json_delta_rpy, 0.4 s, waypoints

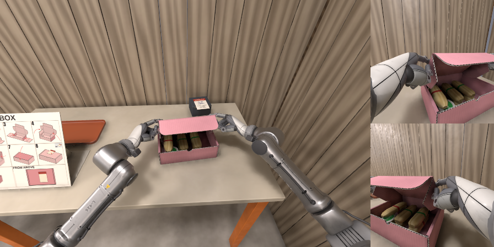R 682 -149 907, 21 74 -64, 88 15 46, 0, tips 27 85 102, 32 118 131, 5 43 70, -11 40 64. L 650 92 908, 39 -66 -64, -88 -8 -46, 0, tips 27 -85 102, 32 -119 131, 5 -44 70, -11 -41 63. Base. Head -2 39. Camera 139 -3 1401, 77 -2 -64, -3 -100 0

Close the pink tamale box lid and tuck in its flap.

{"right": {"position": {"x": -4.4, "y": -11.9, "z": -8.0}, "rotation": {"roll": -4.3, "pitch": -0.7, "yaw": 8.9}, "thumb": {"thumb_x": 0.0, "thumb_y": -0.4, "thumb_z": 0.0}, "index": {"index_x": 0.2, "index_y": -2.6, "index_z": 0.9}, "middle": {"middle_x": 0.2, "middle_y": -0.3, "middle_z": -0.4}, "ring": {"ring_x": 0.1, "ring_y": 0.2, "ring_z": 0.6}}, "left": {"position": {"x": -5.7, "y": 10.2, "z": -10.0}, "rotation": {"roll": 4.8, "pitch": 0.5, "yaw": -8.5}, "thumb": {"thumb_x": -0.1, "thumb_y": 0.3, "thumb_z": -0.3}, "index": {"index_x": -1.2, "index_y": 3.7, "index_z": 1.3}, "middle": {"middle_x": 0.3, "middle_y": 0.8, "middle_z": -1.0}, "ring": {"ring_x": 0.0, "ring_y": 0.0, "ring_z": -0.1}}, "base": {"forward": 0.0, "left": -0.1, "turn_left": 0.0}, "head": {"pan": 0.1, "tilt": 0.0}}
